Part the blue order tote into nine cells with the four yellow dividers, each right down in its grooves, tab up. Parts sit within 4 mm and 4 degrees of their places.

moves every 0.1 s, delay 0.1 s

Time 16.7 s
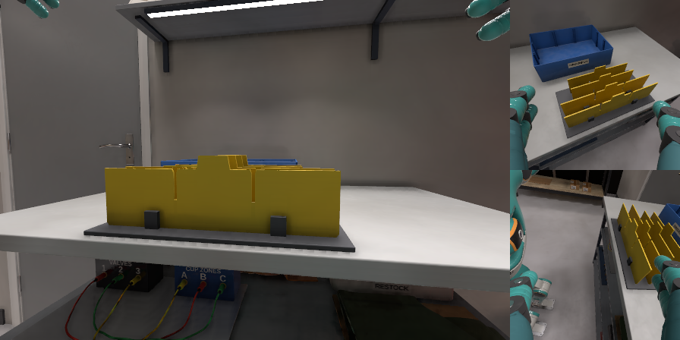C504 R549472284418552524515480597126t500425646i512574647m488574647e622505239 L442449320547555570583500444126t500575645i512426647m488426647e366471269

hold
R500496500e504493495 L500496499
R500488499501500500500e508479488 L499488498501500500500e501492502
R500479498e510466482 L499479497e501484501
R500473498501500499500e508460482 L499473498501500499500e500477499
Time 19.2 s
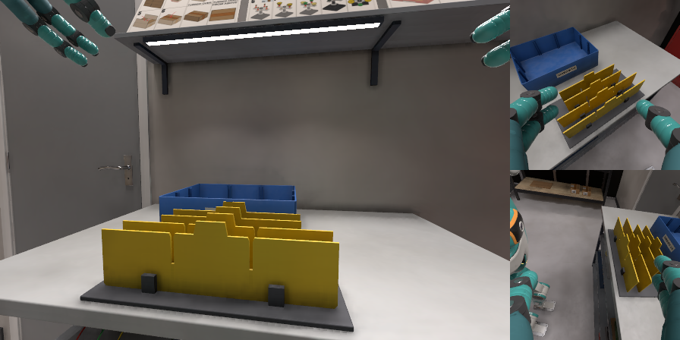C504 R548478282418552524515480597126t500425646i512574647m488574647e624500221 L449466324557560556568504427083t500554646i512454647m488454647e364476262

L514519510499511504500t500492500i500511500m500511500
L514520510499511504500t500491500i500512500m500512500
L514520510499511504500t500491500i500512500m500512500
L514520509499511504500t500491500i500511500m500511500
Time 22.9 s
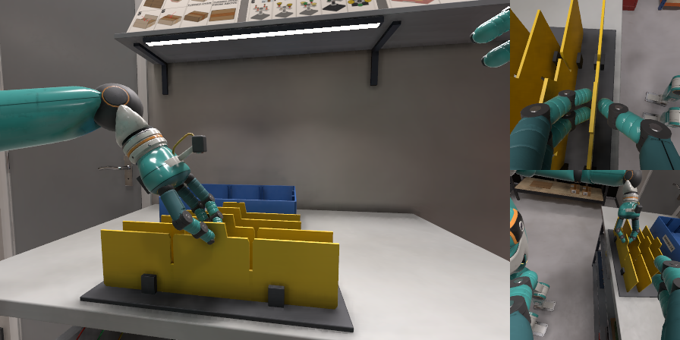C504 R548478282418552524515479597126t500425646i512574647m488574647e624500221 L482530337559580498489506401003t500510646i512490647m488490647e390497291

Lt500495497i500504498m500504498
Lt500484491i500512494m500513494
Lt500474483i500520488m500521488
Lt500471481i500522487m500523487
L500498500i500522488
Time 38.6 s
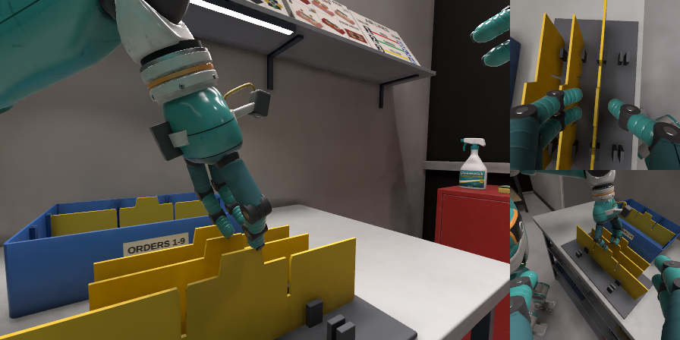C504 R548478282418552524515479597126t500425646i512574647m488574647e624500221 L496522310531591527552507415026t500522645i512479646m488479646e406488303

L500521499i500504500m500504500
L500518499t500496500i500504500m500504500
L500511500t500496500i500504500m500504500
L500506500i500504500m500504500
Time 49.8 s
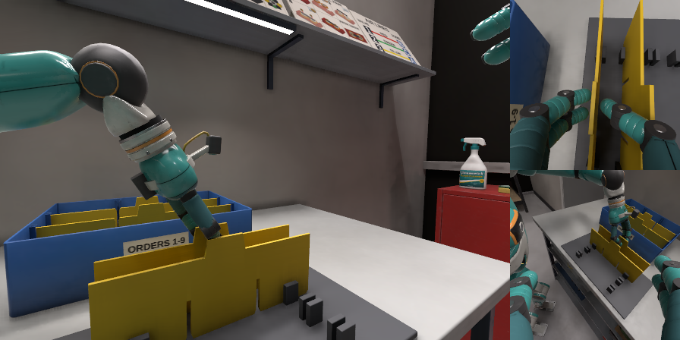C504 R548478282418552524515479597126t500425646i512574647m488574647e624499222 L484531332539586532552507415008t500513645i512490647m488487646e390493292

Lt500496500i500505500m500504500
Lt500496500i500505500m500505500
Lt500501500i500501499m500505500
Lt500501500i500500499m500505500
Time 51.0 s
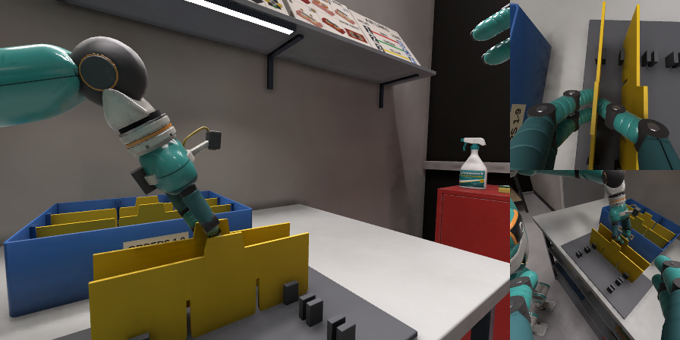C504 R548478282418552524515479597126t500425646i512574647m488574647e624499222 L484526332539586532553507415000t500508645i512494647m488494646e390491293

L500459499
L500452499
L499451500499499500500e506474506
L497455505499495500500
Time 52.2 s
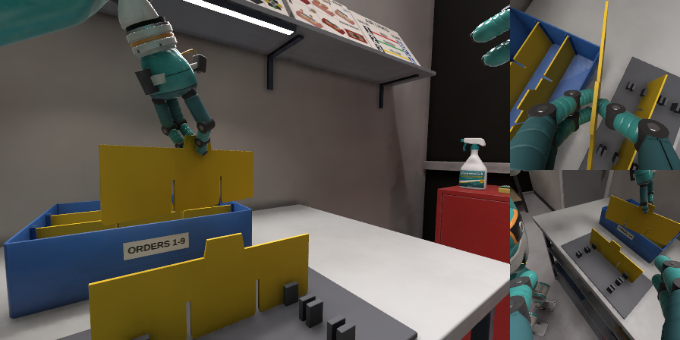C504 R548478282418552524515479597126t500425646i512574647m488574647e624500221 L474497349522587544585505447000t500508645i512494647m488494646e397475299

L488499524500482500500
L488499523500482501500
L487500523500481501500
L488499524500482500500t500473483i500526485
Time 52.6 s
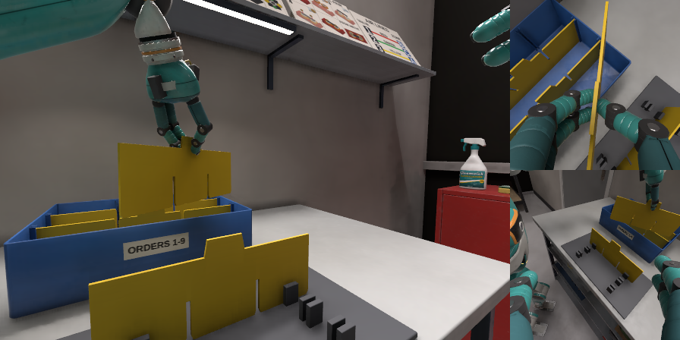C504 R548478282418552524515479597126t500425646i512574647m488574647e624500221 L469497359508588547596506472000t500508645i512494647m488494646e401475301

L488499524499482500500
L488499524499482500500
L488499524500482500500
L488499524500482500500
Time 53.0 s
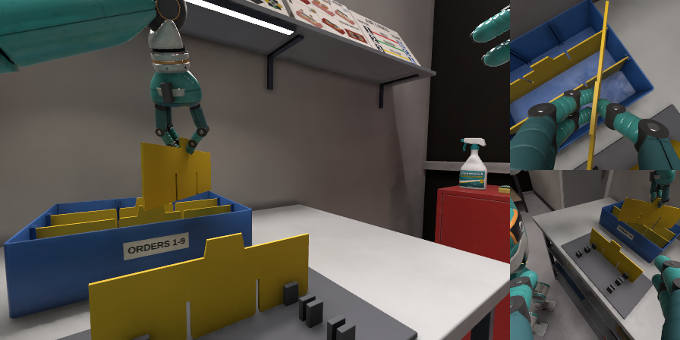C504 R548478282418552524515479597126t500425646i512574647m488574647e624499221 L463497370496589546600506498000t500508645i512494647m488494646e408474304

L488499524500482500500
L488499524499482501500
L488499524499481501500e522491506
L488500525500482500500
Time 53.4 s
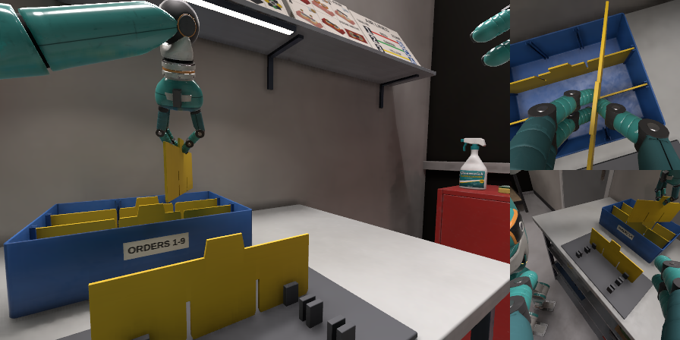C504 R548478282418552524515479597126t500425646i512574647m488574647e624499221 L457496381483589542596507526000t500508645i512494647m488494646e417471307

L488500524500482500500
L489501522500484500500
L491503518500486501500
L494507513500490501500
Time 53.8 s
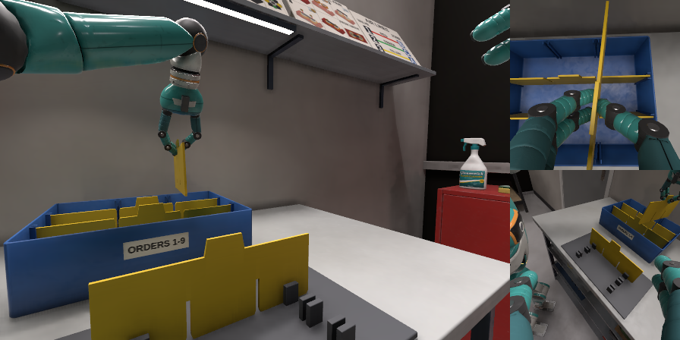C504 R548478282418552524515479597126t500425646i512574647m488574647e624499221 L452497390473589536587507548000t500508645i512494647m488494646e428468309

L497510508500494500500i500527484
L498507504
hold
hold
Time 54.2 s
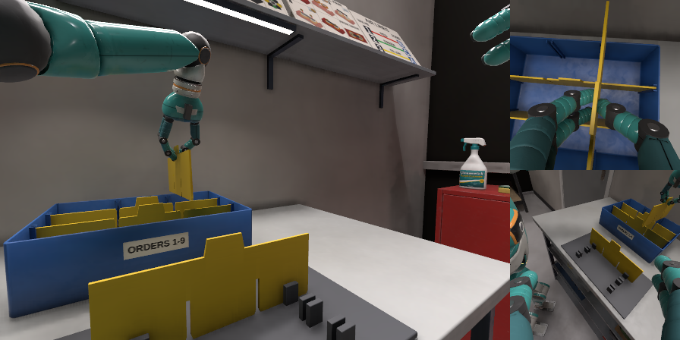C504 R548478282418552524515479597126t500425646i512574647m488574647e624499221 L451500392471589534585507553000t500508645i512494647m488494646e432468310

hold
L499501500500499502500
L499502501500498503500
L500503501500498502500
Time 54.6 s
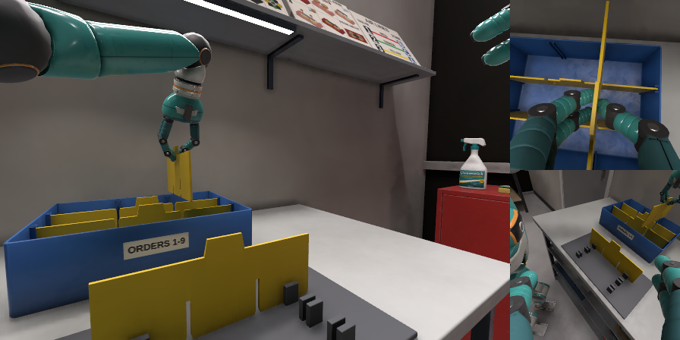C504 R548478282418552524515479597126t500425646i512574647m488574647e624499221 L451500392469589534584509554000t500508645i512494647m488494646e433468310

L500504501
L499507500
L499509500
L500509500
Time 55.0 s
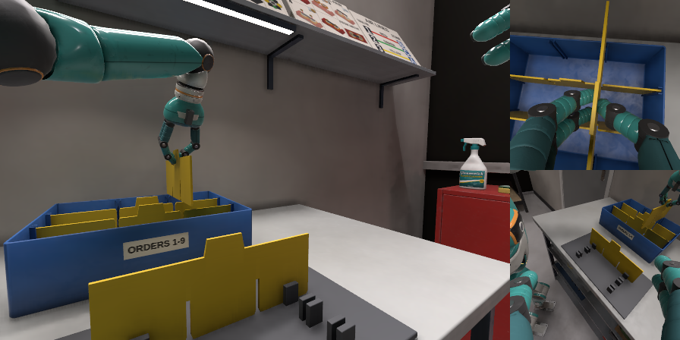C504 R548478282418552524515479597126t500425646i512574647m488574647e624499221 L451503392468589533583510555000t500508645i512494647m488494646e433470310

L500508500
L499506502
L497503504
L499502502501500500500
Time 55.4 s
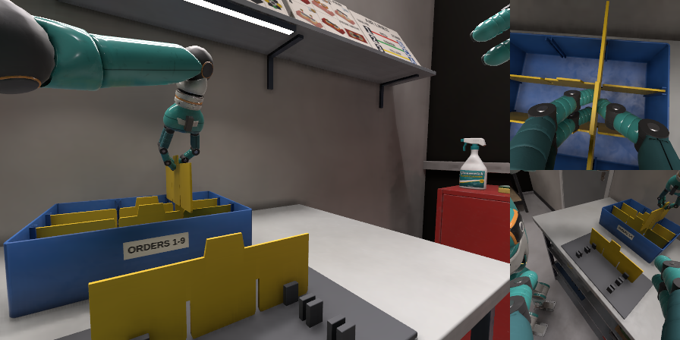C504 R548478282418552524515479597126t500425646i512574647m488574647e624499221 L450506393468589533583509555000t500508645i512494647m488494646e433471310

L501504499503500501500
L501506498504500502500
L501507497503500502500
L501507497502500502500t500473484i500528483m500521488
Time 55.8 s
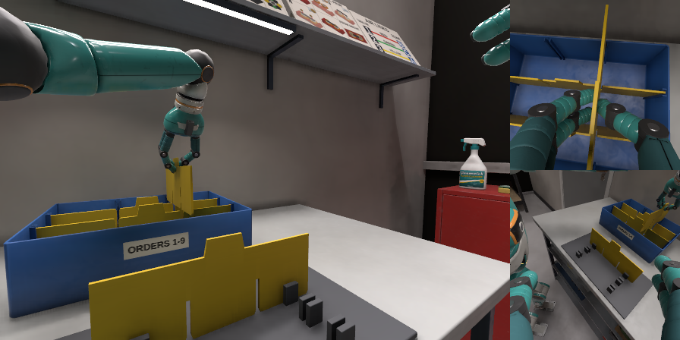C504 R548478282418552524515479597126t500425646i512574647m488574647e624499222 L451508392466586537583509555000t500508645i512494647m488494646e429474310

L501507498
hold
hold
hold
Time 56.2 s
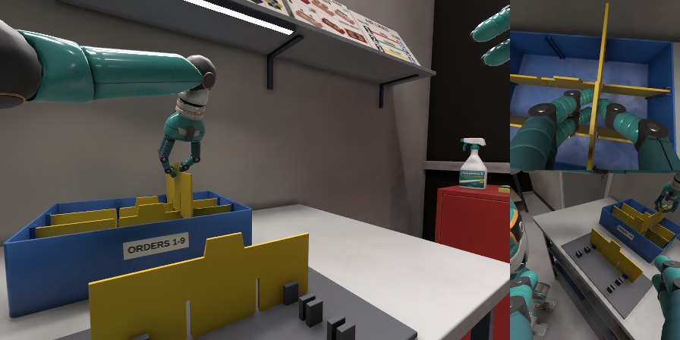C504 R548478282418552524515479597126t500425646i512574647m488574647e624499221 L451510392465586538583509555000t500509645i512494647m488494646e428475310

hold
L501510500501500500500
L501520500
L500528500e496512499
L500529500501500501500e496512499
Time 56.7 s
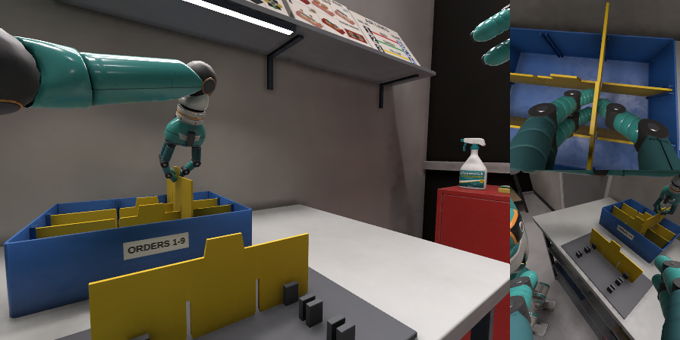C504 R548478282418552524515479597126t500425646i512574647m488574647e624499222 L451514392465586538583509555000t500509645i512494647m488494646e428478310

L500531500e497515499
L500533500e499516499
L500527501
L500519500
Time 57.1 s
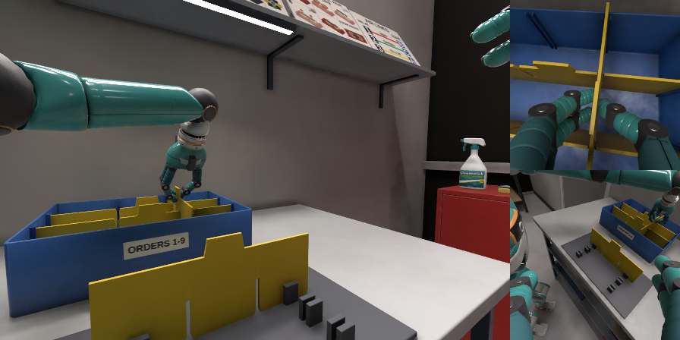C504 R548478282418552524515479597126t500425646i512574647m488574647e624499221 L451529391464585539583509556000t500508645i512494647m488494646e427485309

L500512500
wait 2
Lt500479489i500522487m500516492
Lt500493497i500508497m500506498
L500500501t500501500i500499500m500499500
L500499501t500502500i500498500m500498500
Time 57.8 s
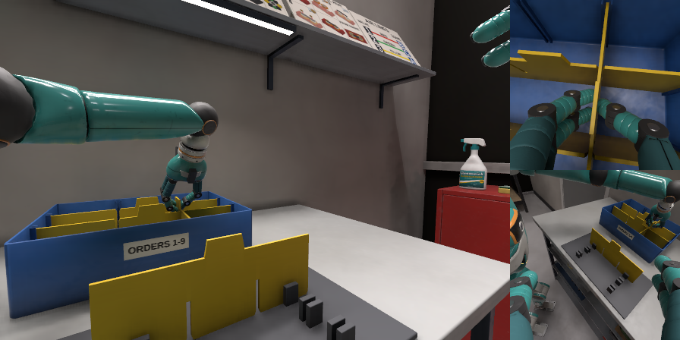C504 R548478282418552524515479597126t500425646i512574647m488574647e624500221 L451532391465585539583509556000t500509645i512494647m488493646e427486309

L500498501t500503500i500497500m500497500
L500496500t500504500i500497500m500497500
L500488500t500512500i500486499m500488500
L500478499500501500500t500513500i500484499m500486500
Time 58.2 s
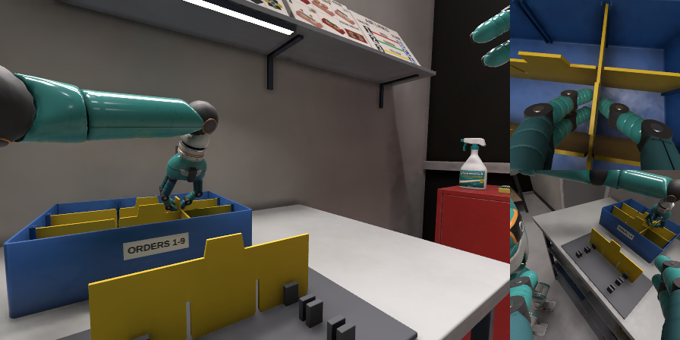C504 R548478282418552524515479597126t500425646i512574647m488574647e624500221 L451531391465585539583509556007t500514645i512490647m488489646e427485309

L503469495500504500500m500488500
L506465489499507501500i500494500
L509472481499511501500
L513482474498516500500
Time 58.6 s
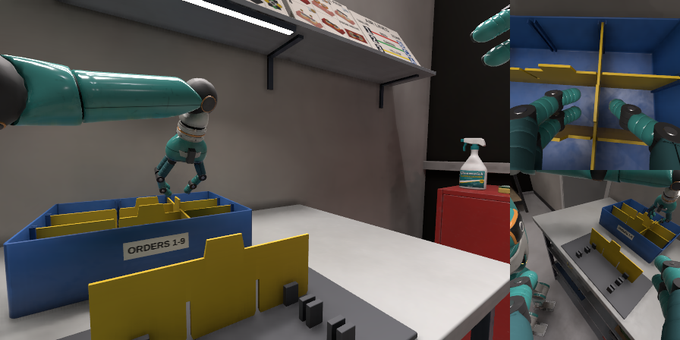C504 R548478282418552524515479597126t500425646i512574647m488574647e624500221 L453518388467585541587510549032t500525645i512476646m488476646e422480308

L514491472498518500500e473497494
L514493472498518500500
L515494471498518500500
L515494471498519500500
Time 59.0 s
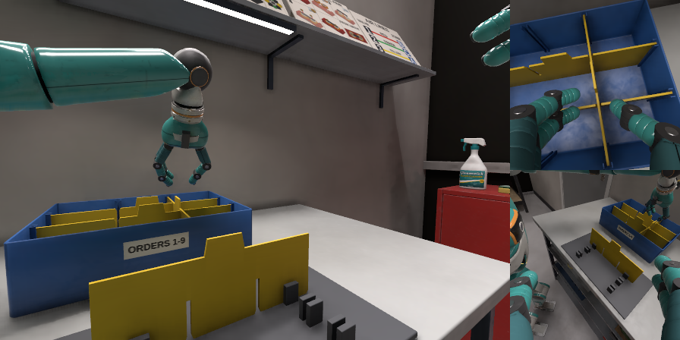C504 R548478282418552524515480597126t500425646i512574647m488574647e624499222 L460513376479586547596511524033t500526645i512476646m488475647e411479306

L515497471497519500500
L515497472497518500500
L515498473498518500500
L515499472498518500500
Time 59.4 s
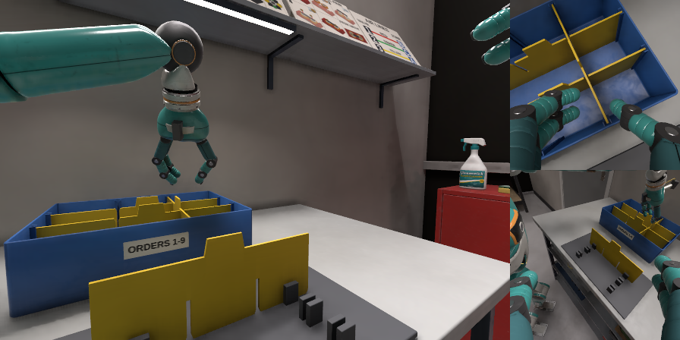C504 R548478282418552524515479597126t500425646i512574647m488574647e624499222 L467511364492587548599511496033t500526645i512476646m488475647e405479303

L514499472498518501500e489497495
L514500472498518501500e490496495
L515501473498518500500
L515503473497519500500
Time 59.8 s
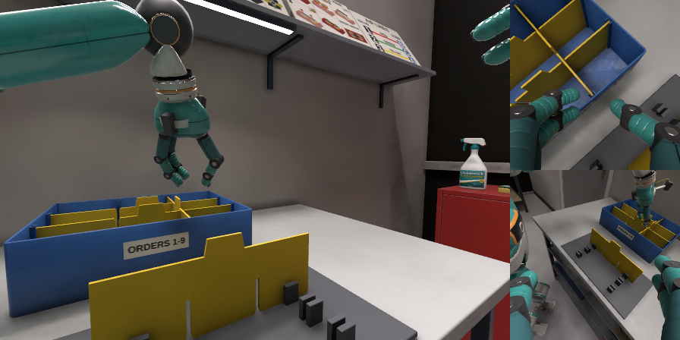C504 R548478282418552524515479597126t500425646i512574647m488574647e624499221 L473511352504588547595512470033t500526645i512476646m488475647e401479301

L515504472497519500500
L515504472498518500500
L515505472498518500500
L514506473498518500500
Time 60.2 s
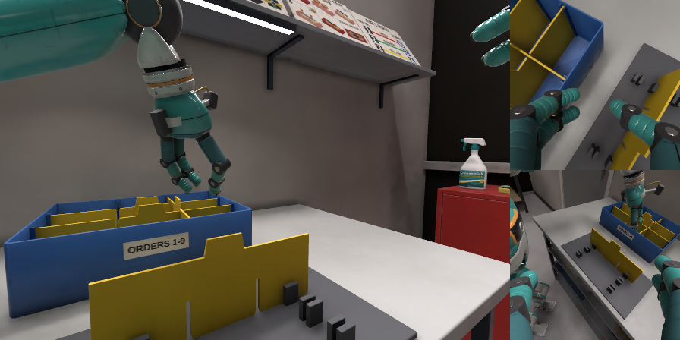C504 R548478282418552524515479597126t500425646i512574647m488574647e624500221 L480513339517589541583510445033t500526645i512476646m488475647e399480300

L515507473498519500500
L515507473498518500500
L514506475498516500500
L511506478498514500500
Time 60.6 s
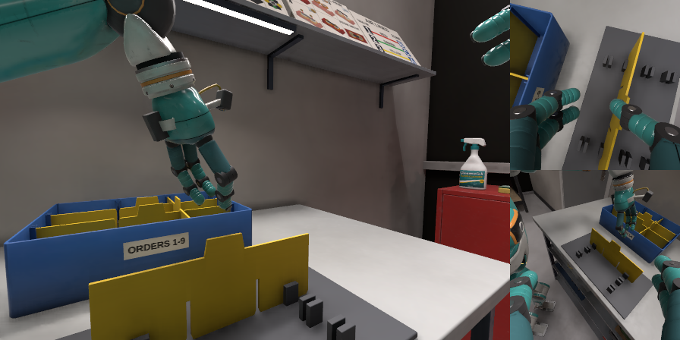C504 R548478282418552524515479597126t500425646i512574647m488574647e624500221 L487516327527590533565509424033t500526645i512476646m488475647e399482300

L509505484499512500500
L506503489499508500500
L503501494499504500500
hold
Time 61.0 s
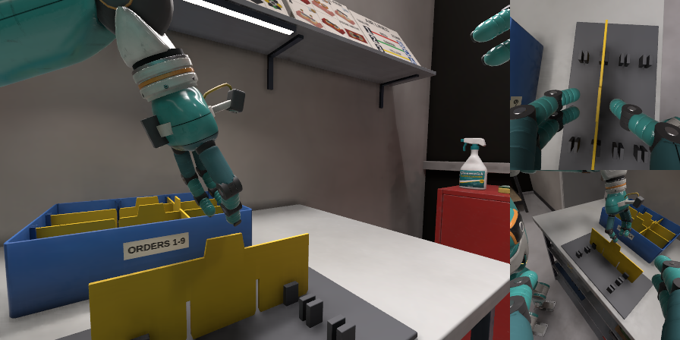C504 R548478282418552524515479597126t500425646i512574647m488574647e624499221 L490517321531591527553507415033t500526645i512476646m488475647e399483300

hold
hold
L501506501t500495500i500505500m500505500
L501513501
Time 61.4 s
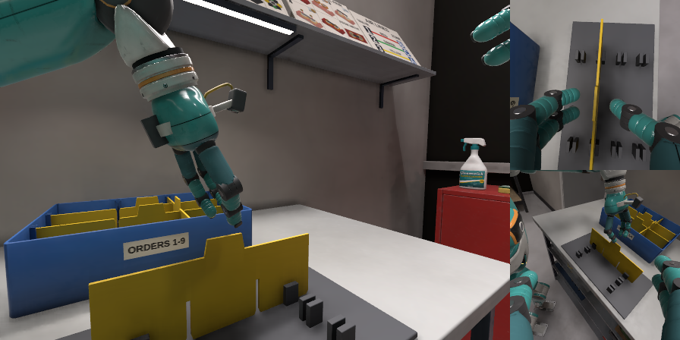C504 R548478282418552524515479597126t500425646i512574647m488574647e624499221 L490518321532591527552507415031t500524645i512476646m488476647e399484300

L500519500t500495500m500505500
L500522500t500495500i500505500m500505500
L500520500t500495500m500505500
L500517500t500495500i500505500m500505500
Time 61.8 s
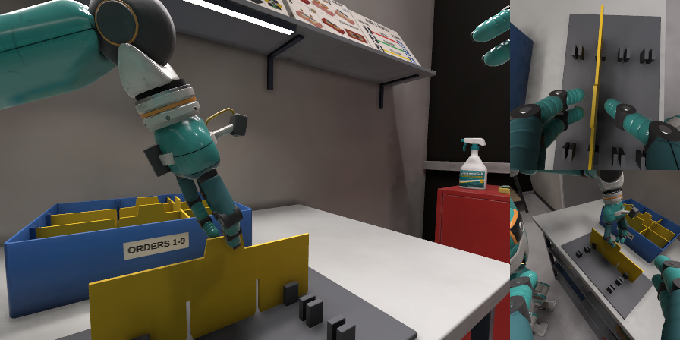C504 R548478282418552524515479597126t500425646i512574647m488574647e624499221 L491526321532591527552507415018t500518645i512482646m488483647e399488299

L499512500t500495500i500505500m500505500
L500507500t500495500i500505500m500505500
Lt500495500i500505500m500505500
Lt500495500i500505500m500505500
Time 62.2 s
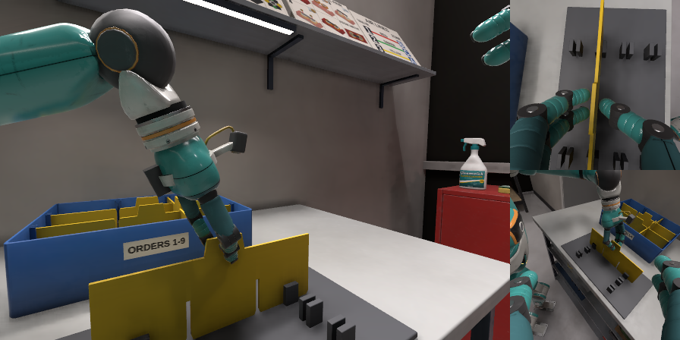C504 R548478282418552524515479597126t500425646i512574647m488574647e624499221 L490530321532591527552507415006t500512645i512488647m488488647e398490298

Lt500495500i500505500m500505500
Lt500495500i500505500m500505500
Lt500495498i500504498m500504498
Lt500484491i500512494m500513494
Lt500474483i500520488m500521488
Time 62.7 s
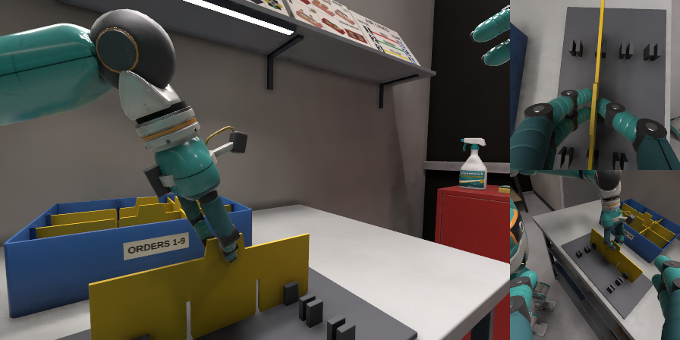C504 R548478282418552524515479597126t500425646i512574647m488574647e624499221 L490530321532591527552507415000t500508646i512491647m488491647e398490298

Lt500472481i500523487m500523487
L500498500m500524487
L500490500i500523488e500491502
L500479500
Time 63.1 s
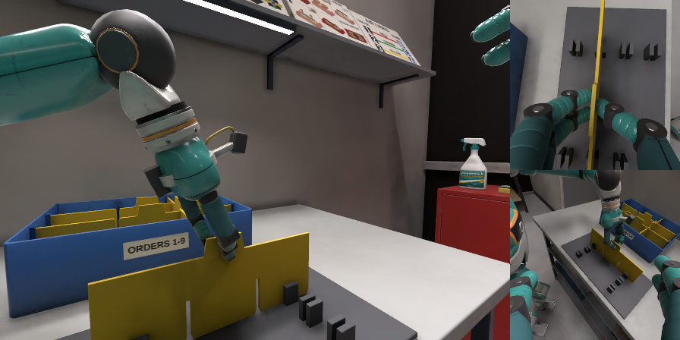C504 R548478282418552524515479597126t500425646i512574647m488574647e624500222 L490529321532591527552507415000t500507644i512492646m488492646e398489299

L500468500
L500459500
L500453499
L499450500
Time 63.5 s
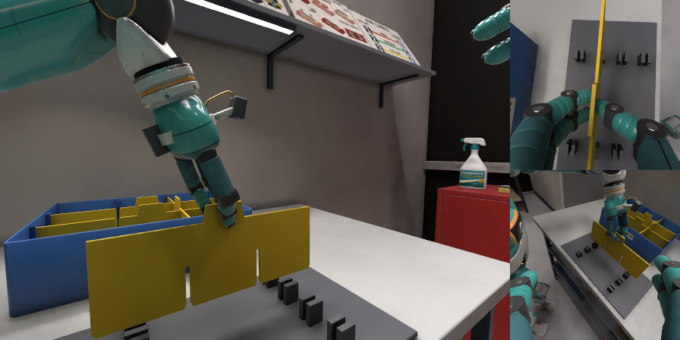C504 R548478282418552524515479597126t500425646i512574647m488574647e624499222 L490514321532591527552507415000t500507644i512492646m488492646e400480301

L494454505500496500500
L488464510499492500500
L481480515499487500500
L476493520499483500500
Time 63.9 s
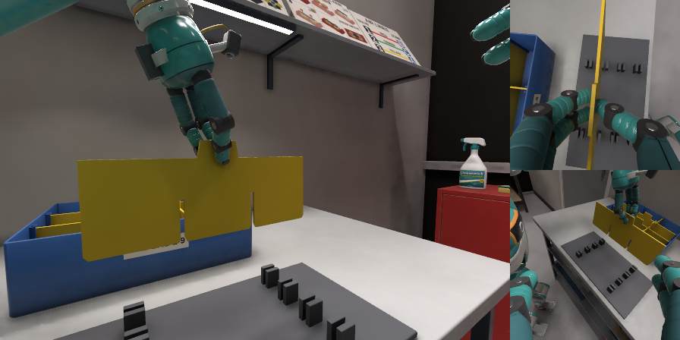C504 R548478282418552524515479597126t500425646i512574647m488574647e624499222 L487497324529591529559507419000t500507644i512492646m488492646e400472300

L474499522499482500500
L474499522500482500500
L473499522500482501500
L473500522499482501500
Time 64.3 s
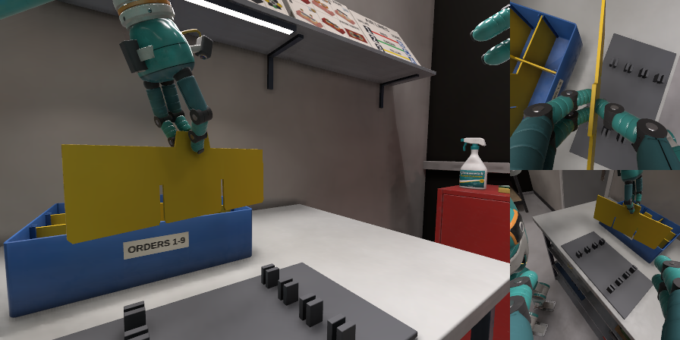C504 R548478282418552524515479597126t500425646i512574647m488574647e624499222 L475496333521591535578506438000t500507644i512492646m488492646e395471297

L474500522499481500500
L474500522500481500500
L473500522500482501500e494494495
L474499522500482501500
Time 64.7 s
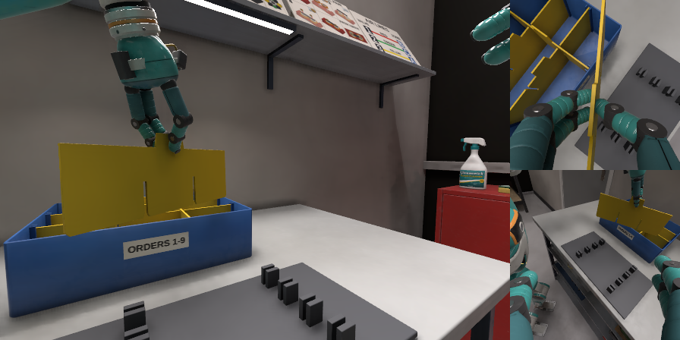C504 R548478282418552524515479597126t500425646i512574647m488574647e624499221 L463496343510592538592506462000t500507644i512492646m488492646e392469295

L474498522500482500500
L474500522499482500500
L473500522499482500500
L474500522500482500500
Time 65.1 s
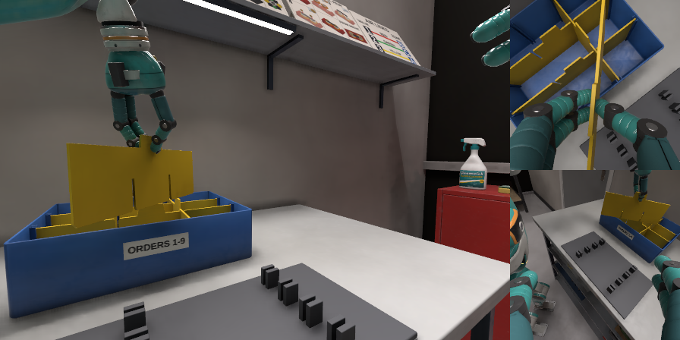C504 R548478282418552524515479597126t500425646i512574647m488574647e624500221 L452496352499593538599506488000t500507644i512492646m488492646e391469295

L474500522500482500500
L474499523499482501500
L474499523499482501500
L474499522500482500500
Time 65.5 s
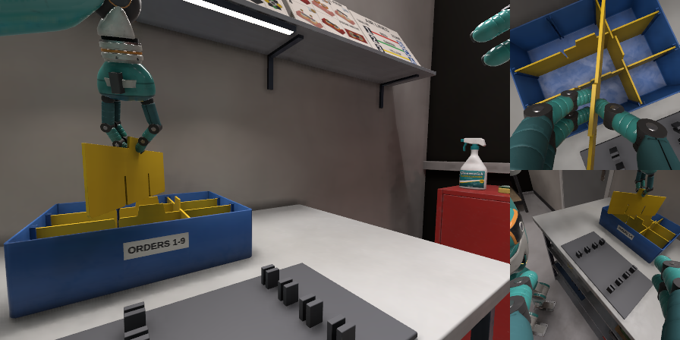C504 R548478282418552524515479597126t500425646i512574647m488574647e624499221 L440496362489593535599506515000t500507644i512492646m488492646e394468296

L474500522500482500500
L474500522500482501500
L476501520500484501500
L480503517500486500500
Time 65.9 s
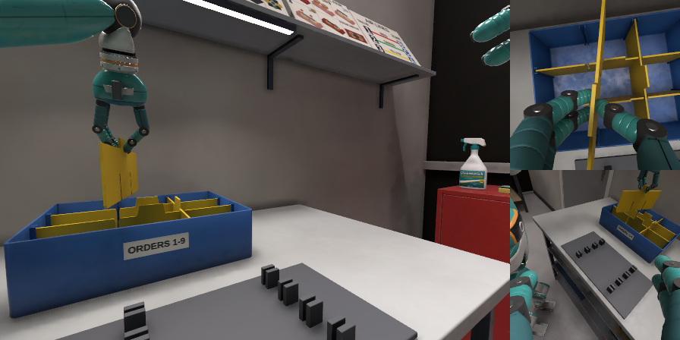C504 R548478282418552524515479597126t500425646i512574647m488574647e624499221 L428496372480593530591507540000t500507644i512492646m488492646e398468299

L486507512500490500500
L492510507500494501500
L496508503
hold
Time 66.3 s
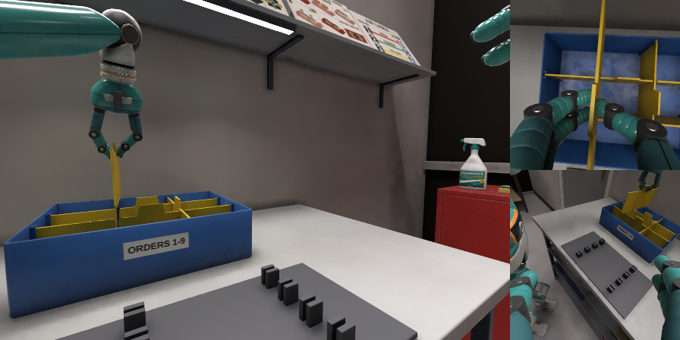C504 R548478282418552524515479597126t500425646i512574647m488574647e624499221 L423500376475593526585508552000t500507644i512492646m488492646e400469300

hold
hold
L501502500499500501500
L501504500498499502500
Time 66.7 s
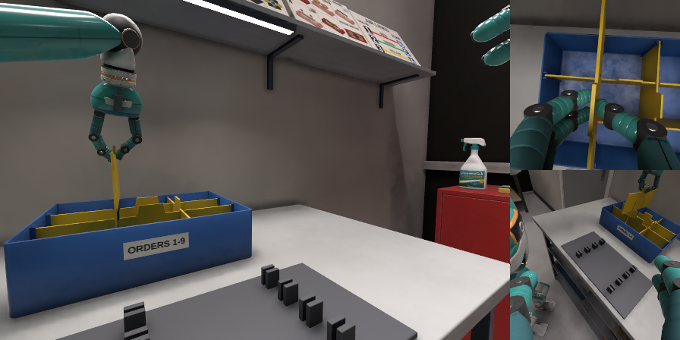C504 R548478282418552524515479597126t500425646i512574647m488574647e624499221 L423500376475593526585508552000t500507644i512492646m488492646e400469300

L501506501e502498501
L500507500500500501500
L499509500t500474484m500524487
L500509500
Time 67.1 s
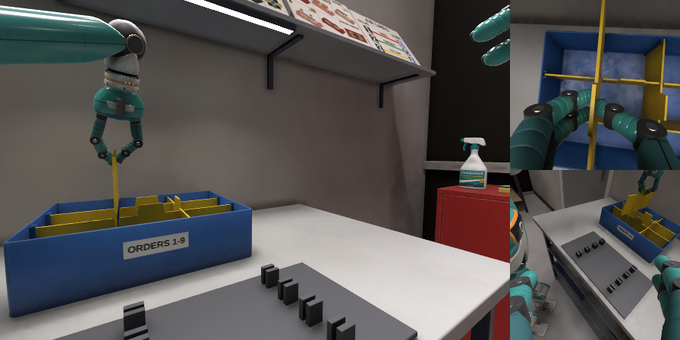C504 R548478282418552524515480597126t500425646i512574647m488574647e624499222 L423503376473593525585511552000t500507644i512492646m488492646e400469300

L499506503
L498503504
L499503502501500501500
L501505499503500501500
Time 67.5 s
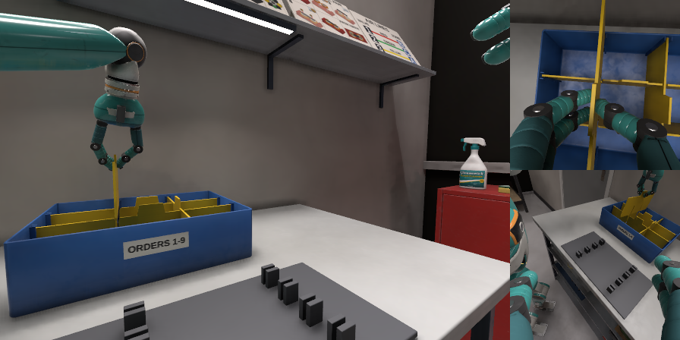C504 R548478282418552524515479597126t500425646i512574647m488574647e624499222 L422505377473593525585511552000t500507644i512492646m488492646e401470301

L501506497503500502500
L501506497503500502500
L501506498
L501507498502500501500
